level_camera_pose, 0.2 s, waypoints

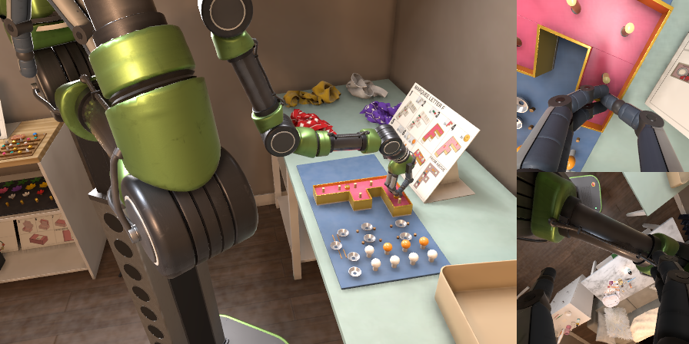R -219 137 430, 0 100 0, 89 0 -45, 126, tips 0 -75 146, 12 74 147, -12 74 147. L 395 875 1108, -2 100 -1, 92 2 38, 0, tips 0 5 142, 12 -1 143, -12 0 142. Base. Camera 1736, -5 56 83, 100 9 0
R445534358500600500589500455126t500500500i500500500m500500500 L599719527498600499592502538000t500500500i500500500m500500500 B500500500

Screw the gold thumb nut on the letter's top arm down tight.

L598720527498600499592502539014t500510504i500486504m500485505
